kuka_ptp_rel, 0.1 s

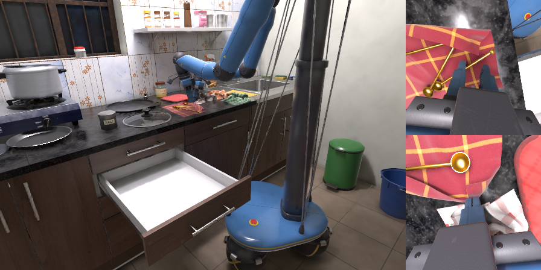R joints 19 10 90 19 -94 -72, 519 -288 819, 19 28 -94, 82 -57 0, 1. L joints -33 26 77 11 -109 -118, 467 -82 871, -19 -9 -98, -43 90 0, 26. Torso joints 698. Base. Camera 61 1174 1182, 25 -90 -37, -97 -25 -4

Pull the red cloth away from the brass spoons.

R: PTP_REL {A1 0.10, A2 0.17, A3 0.24, A4 0.02, A5 -0.42, A6 0.04}
R: GRIP(18.7)
L: PTP_REL {A1 -0.74, A2 0.92, A3 -1.75, A4 -1.76, A5 1.56, A6 -3.30}
